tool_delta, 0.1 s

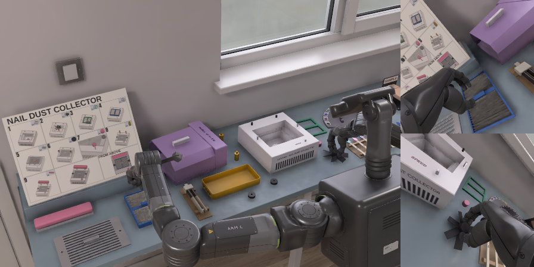R 517 1074 1415, 1 100 0, -35 0 94, 24, tips 15 25 124, 24 64 126, 6 64 125, -10 40 66, -21 39 60. L -199 1014 1133, 0 100 0, 43 0 -90, 29, tips 15 -25 124, 23 -69 125, 6 -69 125, -10 -40 66, -21 -39 59. Base. Camera 1099, -1 57 82, 100 2 0

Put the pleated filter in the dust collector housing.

R500500500500500500499t500500500i500500500m500496500r500500500l500500500 L500500500t500500500i500500500m501500500r500500500l501500500 B500500500
